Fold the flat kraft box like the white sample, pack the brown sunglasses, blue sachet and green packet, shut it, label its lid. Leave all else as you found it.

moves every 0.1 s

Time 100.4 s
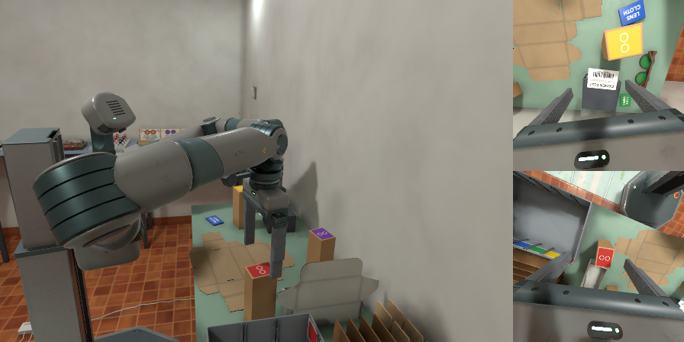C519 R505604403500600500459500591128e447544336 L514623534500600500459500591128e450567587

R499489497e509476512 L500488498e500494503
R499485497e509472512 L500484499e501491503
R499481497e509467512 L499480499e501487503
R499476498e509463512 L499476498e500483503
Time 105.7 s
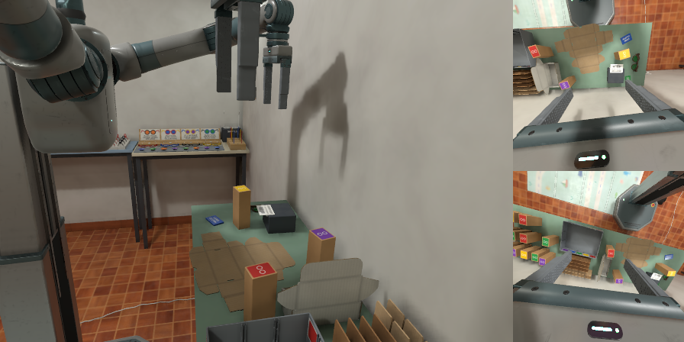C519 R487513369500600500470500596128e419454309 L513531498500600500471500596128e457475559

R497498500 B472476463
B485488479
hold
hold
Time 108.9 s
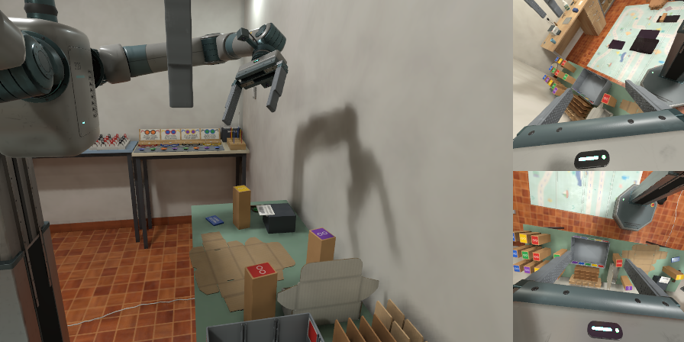C519 R476513354499600500477500597128e406453298 L494529436480564426419532549128e459487551

L507470464474470535500e491527526
L516470471475468539500e491528525
L525474479476467542500e489529527
L533480489476466544500e489528526
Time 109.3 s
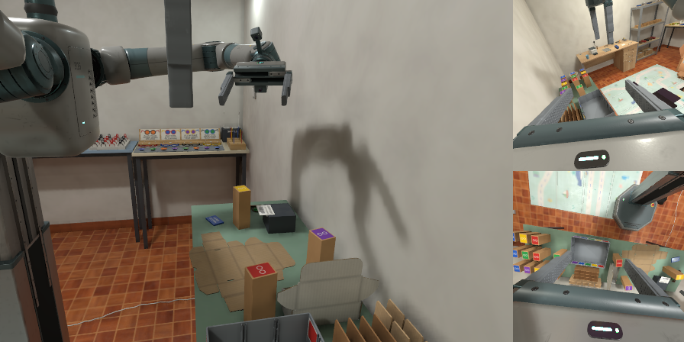C519 R476513354499600500477500597128e406453298 L499519425491532406400498509128e458493555

L540488497477466546500
L546498507479465548500
L549510514480465551500
L549522520481465553500
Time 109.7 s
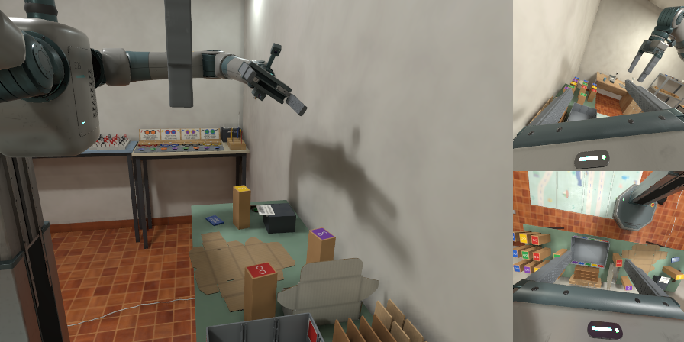C519 R476513354499600500477500597128e406453298 L514516427520511403422442477128e456500559

L546534525481465555500
L539544528481466556500
L531554530482466557500e487528519
L521561533484466556500
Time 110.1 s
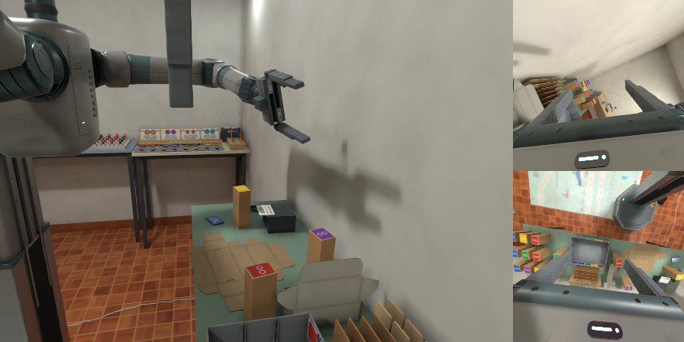C519 R476513354499600500477500597128e406453298 L529530436550515415488404476128e455508563

L510567535486468553500
L498571538489469549500e483528521
L488572540493471544500e481529522
L478571541496474540500e478529524
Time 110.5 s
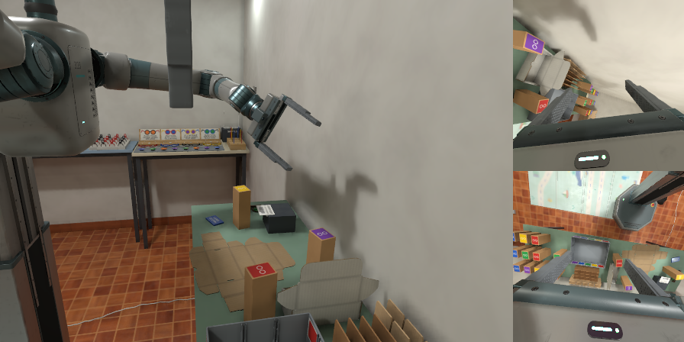C519 R476513354499600500477500597128e406453298 L531554450562540433552415497128e452519566

L470568540499477537500e477526524
L462565539500480535500e475527524
L455560536502482533500e474525524
L451555533503484531500e474524523
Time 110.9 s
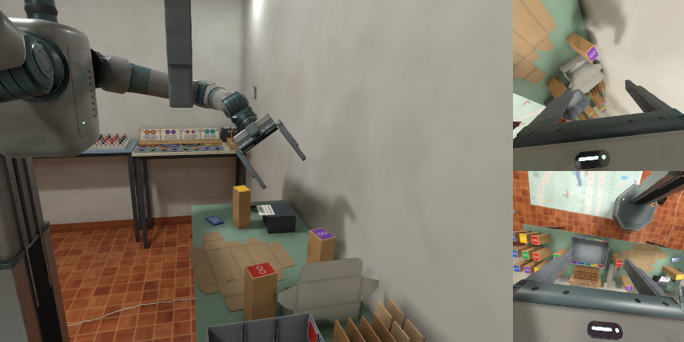C519 R476513354499600500477500597128e406453298 L519576464555566448582445516128e446529571

L448549530504487529500e475520521
L448543527504489527500e475520520
L448537524504491525500e475518519
L450531521504492523500e476516518
